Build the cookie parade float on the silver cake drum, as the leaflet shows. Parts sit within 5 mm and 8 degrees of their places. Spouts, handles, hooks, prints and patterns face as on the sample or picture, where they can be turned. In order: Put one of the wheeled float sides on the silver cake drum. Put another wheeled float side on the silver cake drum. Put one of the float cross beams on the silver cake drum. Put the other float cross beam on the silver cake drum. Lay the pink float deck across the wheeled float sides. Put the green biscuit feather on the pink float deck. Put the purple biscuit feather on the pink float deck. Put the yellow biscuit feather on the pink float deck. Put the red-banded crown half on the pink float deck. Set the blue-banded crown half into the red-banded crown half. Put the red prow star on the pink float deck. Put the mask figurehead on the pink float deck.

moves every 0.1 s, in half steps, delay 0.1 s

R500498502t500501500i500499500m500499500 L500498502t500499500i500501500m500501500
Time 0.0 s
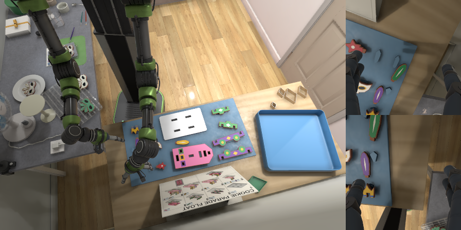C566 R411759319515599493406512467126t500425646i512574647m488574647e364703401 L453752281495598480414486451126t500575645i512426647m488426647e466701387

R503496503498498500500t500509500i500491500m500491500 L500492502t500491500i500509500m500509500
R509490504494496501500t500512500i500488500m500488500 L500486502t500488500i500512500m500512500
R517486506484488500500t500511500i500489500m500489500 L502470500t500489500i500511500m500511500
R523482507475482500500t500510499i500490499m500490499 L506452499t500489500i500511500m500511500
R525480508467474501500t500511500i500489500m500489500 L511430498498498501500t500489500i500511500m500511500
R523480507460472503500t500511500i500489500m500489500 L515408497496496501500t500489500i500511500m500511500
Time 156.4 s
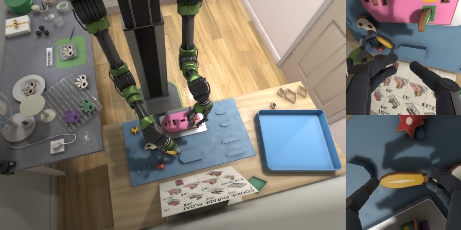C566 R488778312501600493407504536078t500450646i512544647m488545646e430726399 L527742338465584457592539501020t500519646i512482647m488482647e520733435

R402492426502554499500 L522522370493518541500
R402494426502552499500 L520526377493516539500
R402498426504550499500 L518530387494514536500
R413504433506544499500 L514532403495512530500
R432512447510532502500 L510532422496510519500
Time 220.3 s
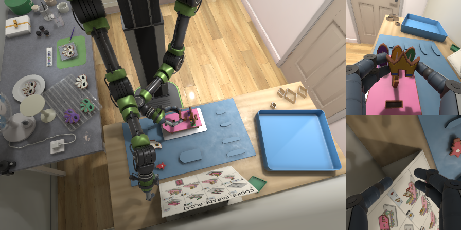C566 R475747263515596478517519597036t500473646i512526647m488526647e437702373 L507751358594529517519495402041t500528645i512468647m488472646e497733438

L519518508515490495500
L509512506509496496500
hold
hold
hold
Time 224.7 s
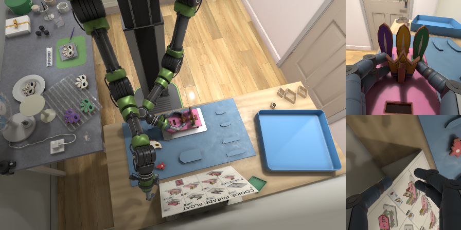C566 R475747263515596478517519597036t500473646i512526647m488526647e437702373 L510766359594524526526504403045t500530645i512466647m488470646e496731434

L488486497t500507500i500497500m500495500
L475478494498500500500i500499500
L453462489493504503500i500501500
L436452485487510505500
L435452487477520509500m500499500
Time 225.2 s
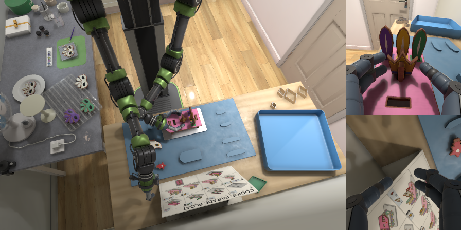C566 R475747263515596478516519597036t500473646i512526647m488526647e437702373 L506762357594525524525502403055t500537645i512463647m488465646e493730433

L445464491469526511500
L460476497464532514500
L473482500461534516500
L484484500461534518500
L492482498461534518500
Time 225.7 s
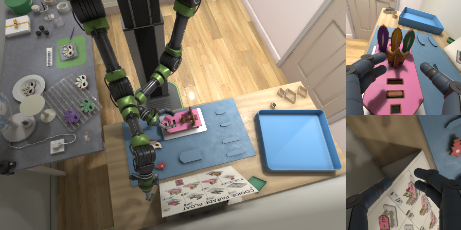C566 R475747263515596478516519597036t500473646i512526647m488526647e437702373 L496757355593536500507483402056t500537645i512464647m488464646e496734442

L497480493461532518500
L500474490461532518500
L501468486461532518500
L504464484461534520500
L506458481461534518500
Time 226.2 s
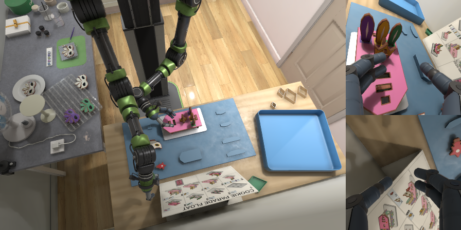C566 R475747263515596478517519597036t500473646i512526647m488526647e437702372 L495752352585543470490458410056t500537645i512464647m488464646e504738453

L507452479461534518500
L505446477461534518500
L506440475463536518500
L506436473463536516500
L506432473463538516500
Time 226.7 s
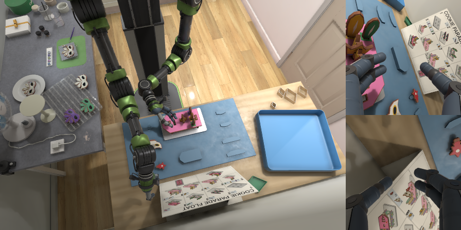C566 R475747263515596478516519597036t500473646i512526647m488526647e437702372 L496743346569542441478435427056t500537645i512464647m488464646e512739463

L504432472466540515500
L504430474468542515500
L504430474470542514500
L501432476473544512500
L501436480477546509500
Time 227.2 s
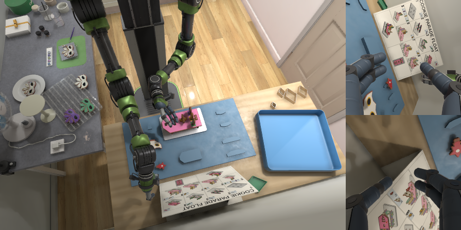C566 R475747263515596478516519597036t500473646i512526647m488526647e437702372 L496729340546533417470418451056t500537645i512464647m488464646e517739471

L498442481484546507500
L497454485491548504500
L497462487495548503500
L500478490501546502500
R499498504 L502492492510544500500
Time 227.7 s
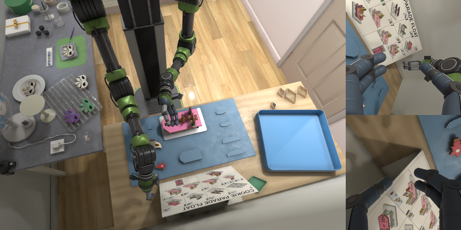C566 R475747263515596478516519597036t500473646i512526647m488526647e437702372 L495720336516526405461413469056t500537645i512464647m488464646e517739475

R501502513 L508508494518542500500
R503510523501500502500 L512520494525538498500
R508526545507500504500 L519534496533534499500
R513540567515500507500 L527544498537530498500
R518556592520500513500 L538550496543526500500
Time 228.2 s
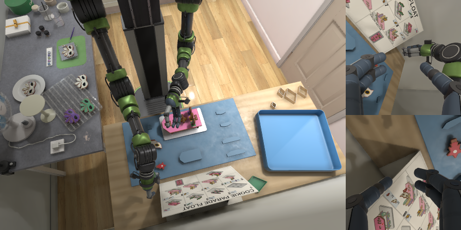C566 R476749267514597480516518597036t500473646i512526647m488526647e437705375 L497723334492539408453418469056t500537645i512464647m488464646e515739473

R524570610525498516500 L546554496546522498500
R526578619529498517500 L554556496549518499500
R524582616529498517500 L561554495549514499500
R519574597524500514500 L561546494547510501500
R512562571516500510500 L557536493543506500500
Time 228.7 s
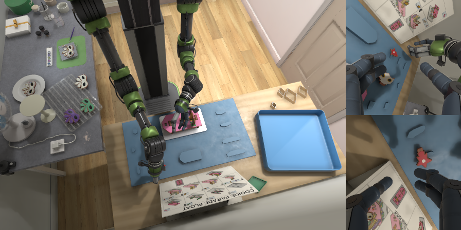C566 R480763288504600496514503599036t500473646i512526647m488526647e440712384 L506734333480565426447430452056t500537645i512464647m488464646e516739462

R507544543 L546524496535504500500
R503528523 L533516497525502500500
R499516512 L518508500
R499506506
hold
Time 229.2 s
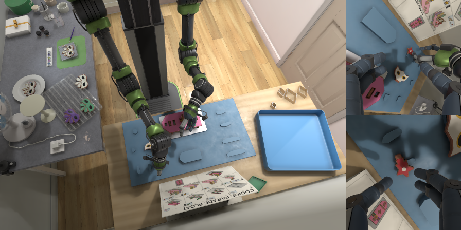C566 R482771295500600502515498599036t500473646i512526647m488526647e440714386 L514739332478578441446440441056t500537645i512464647m488464646e518738454

L500498502
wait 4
L496498501
hold
hold
L498498501
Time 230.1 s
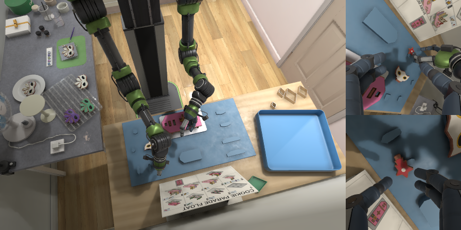C566 R482771295500600502514498599036t500473646i512526647m488526647e440714386 L514739332479578441446440441056t500537645i512464647m488464646e518738454

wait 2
R500506502
R500514502
R497532503
R497544503502500500500
R497550503
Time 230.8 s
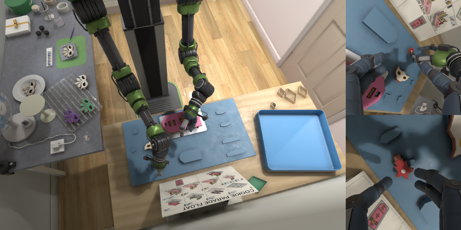C566 R482775295500600502514498599036t500473646i512526647m488526647e440714386 L514739332479578441446440441056t500537645i512464647m488464646e518738454

R500546502
R499534504
R499524504
hold
hold
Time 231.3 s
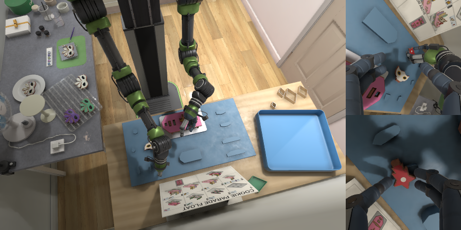C566 R482782295500600503515497599036t500473646i512526647m488526647e441713385 L514739332479578441446440441056t500537645i512464647m488464646e518738454

hold
hold
Rt500505500i500496500m500495500 Lt500496500i500504500m500504500
Rt500506500i500495500 Lt500488500i500512500m500512500
Rt500506500i500495500m500494500 Lt500488500i500512500
Rt500506500i500495500m500494500 Lt500488500i500512500m500512500
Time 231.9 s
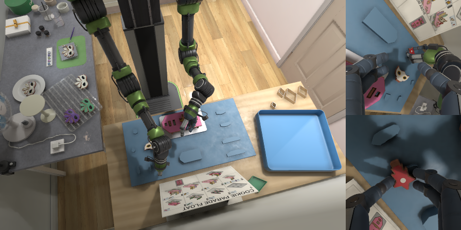C566 R482783295500600503515497599027t500478646i512523647m488521647e441713385 L514739332479578441446440441038t500528646i512472647m488473646e518738454

Rt500506500i500495500m500494500 Lt500498500i500502500m500501500
Rt500501500i500494500m500494500 Lt500495499i500504499m500503500
Rt500500499i500494499m500496499 Lt500496500i500505500m500505500
Ri500493499m500498499 Lt500496499i500503499m500503499
Ri500493499 Lt500498500i500502500m500502500
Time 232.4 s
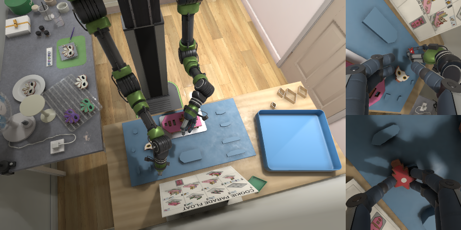C566 R482782295500600503515497599023t500479646i512520647m488518647e441713385 L514739332479578441446440441023t500520645i512480646m488480646e518738454

Lt500498500i500501500m500501500
Ri500493499 Lt500497499i500503499m500503499
Rt500501500i500493499 Lt500499500i500501500m500500501
Ri500493499 Lt500497499i500503499m500502499
Ri500492499 Lt500501500i500499500m500499500
Ri500492499 Lt500497500i500502500m500502500
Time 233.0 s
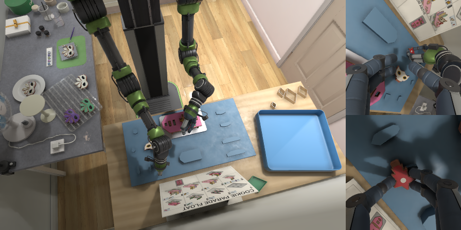C566 R482782295500600503515497599023t500478646i512518648m488518647e441713385 L514739332479578441446440441018t500517644i512482646m488482646e518738454

Ri500491499 Lt500498500m500502500
R498502500
Ri500490498 Lt500503501i500499501m500500501
Ri500489498 Lt500504501
hold
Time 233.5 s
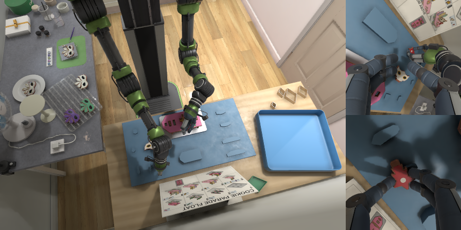C566 R482782295500600503515497599023t500478646i512517649m488518647e441712385 L514739332479578441446440441018t500518645i512482647m488482647e518738454

hold
Ri500488497
Ri500487497
Rt500503499i500492497
Rt500506498i500490496m500496499
Rt500507498i500489496
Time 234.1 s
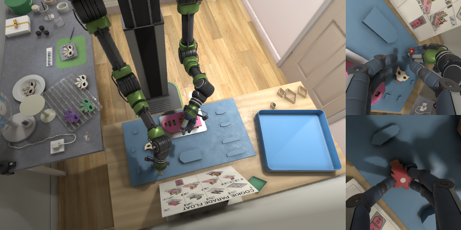C566 R482782295500600504515497599022t500478646i512517649m488517647e441712385 L514739332479578441446440441020t500519645i512482647m488482647e518738454

Rt500506498 L498498501
R498500501 L491494512500502502500
R498496501 L480490524501506504500
R497486505 L463484543506512512500
R497474514499498498500 L449478560508522518500
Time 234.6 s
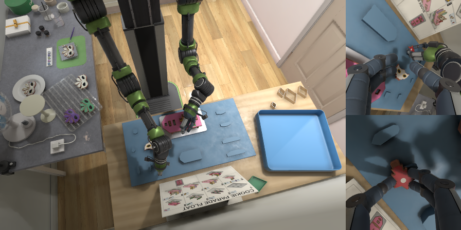C566 R482782295500600503515497599020t500479646i512515649m488516647e441713385 L512738335475578442446439442020t500519645i512482647m488482647e518738455

R497460532501496494500 L437472576513530525500
R495450550505492487500 L429468584514536528500
R493440564509486478500 L427468586518538529500
R489436575513480470500 L425472583518540527500
R489434584516474465500 L428482572517538522500
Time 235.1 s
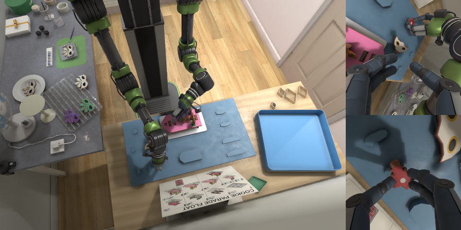C566 R481773304510599507508492599020t500478646i512515649m488516647e435721393 L498732350451576458445435448020t500519645i512482647m488482647e517739459

R490434588517472463500 L433490558514534518500
R489434592517472461500 L448498537511526513500
R491436594520472459500 L466504521
R491436594520470457500 L481504510
R491436594520470457500 L491504504
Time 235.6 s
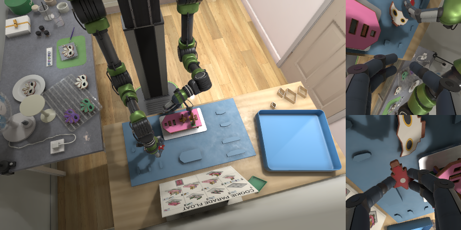C566 R480760322532592521487482597020t500478646i512515649m488516647e426729403 L489732358439574472442434452020t500519645i512482647m488482647e517739458

R490436596520470457500
R490438596520470459500
R491438594520472459500
R491440592520472459500
R492444586516476465500
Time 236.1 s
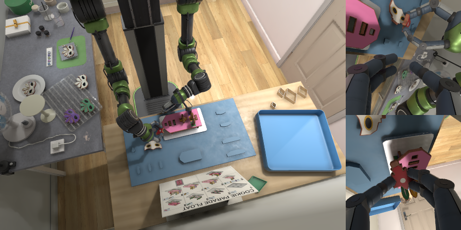C566 R479748340549578540463478590020t500478646i512515649m488516647e419733410 L488732358439574472442434452020t500519645i512482647m488482647e517739458

R494450579513480470500
R495460565510486482500
R496470546507492489500
R498482528
hold
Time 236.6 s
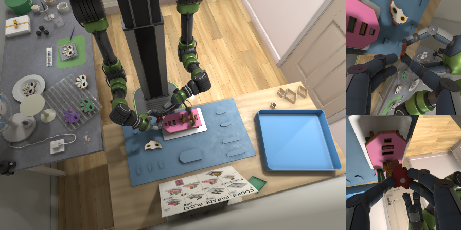C566 R478740352555568549452478585020t500478646i512515649m488516647e416735415 L488732358439574472442434452020t500519645i512482647m488482647e517739458

hold
hold
hold
L494504501496502499500
L490510498495506497500
L481522492493508496500
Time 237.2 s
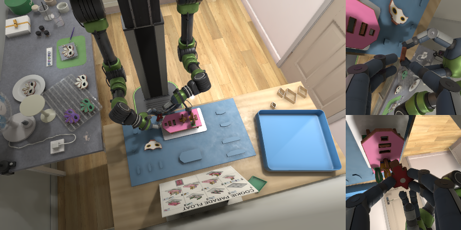C566 R478740352555568549452477585020t500478646i512515649m488516647e416735415 L488733358439574472441434453020t500519645i512482647m488482647e517739459

Ri500492497 L474530488493508496500
L470534487
L470534489
L477528493
L482520496
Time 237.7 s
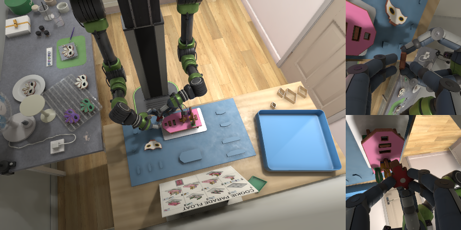C566 R478740352555568549452477585020t500478646i512515649m488516647e416735415 L483739355439574472439433458020t500519645i512482647m488482647e516739459

L490512498
hold
hold
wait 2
Lt500495500i500505500m500506500
hold
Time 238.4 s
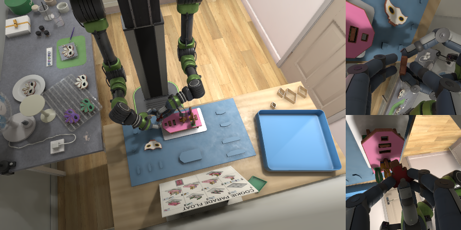C566 R478740352555568549452477585020t500478646i512515649m488516647e416735415 L481740354439574472439433458020t500519645i512482647m488482647e516739459

Lt500495500i500506500m500506500
Lt500495500i500506500m500506500
Lt500495500i500506500m500503500
Lt500498500i500506500m500501499
Lt500497499i500503499m500505498
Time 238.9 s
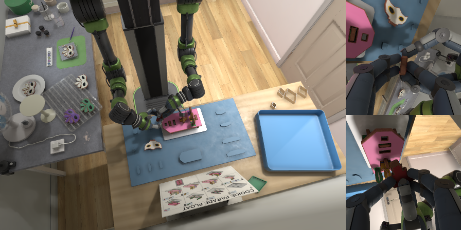C566 R478740352555568549452477585020t500478646i512515649m488516647e416735415 L481740354439574472439433458007t500513646i512489648m488488648e516739459

Lt500495497i500504497m500507497
hold
Lm500505498
hold
hold
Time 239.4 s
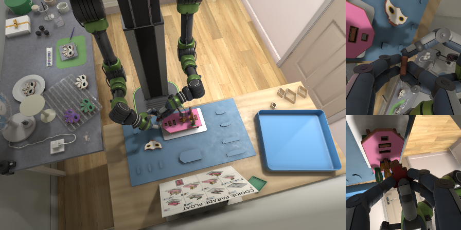C566 R478740352555568549452478585020t500478646i512515648m488516647e416735415 L481740354439574472439433458006t500512645i512489646m488489647e516739459

hold
hold
hold
L501496502
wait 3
Rt500503499i500496499m500498499
R498498501t500501500i500499500m500499500
Rt500499500i500502500m500502500
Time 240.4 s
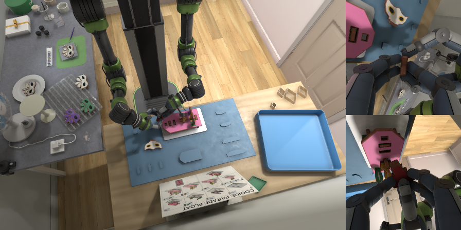C566 R478740352555567549452478585021t500478646i512515649m488516646e416735415 L482740354439574472439433458006t500512645i512489646m488489647e516739459

R496496501t500497500i500503500m500503500
R494494499t500496500i500504500m500505500
R491490494t500492500i500510499m500509500
R484480488i500510498m500508500
R478470481t500497499i500507498m500505500 L499500504
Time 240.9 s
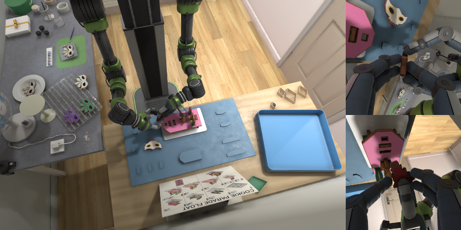C566 R477739351555568549452478585037t500470646i512524648m488524647e416735414 L482740354439574472439433458006t500512645i512489646m488489647e516739459

R476470480t500502500i500502499
R479474485t500504500
R488482491t500503500
hold
hold
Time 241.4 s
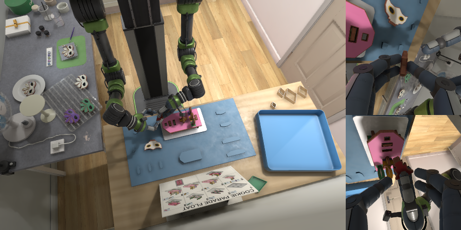C566 R474734348555568549452478585036t500473646i512526647m488526647e416733410 L482740355439574472439433458006t500512645i512489646m488489647e516739459

hold
hold
R498498500t500492500i500508500m500508500 L502502500
R495496495t500483500i500517500m500517500 L502506500500502498500
R488500483500504502500t500476500i500524500m500524500 L504510501503504495500
R482504469499512504500t500473500i500527500m500527500 L504510501506506491500
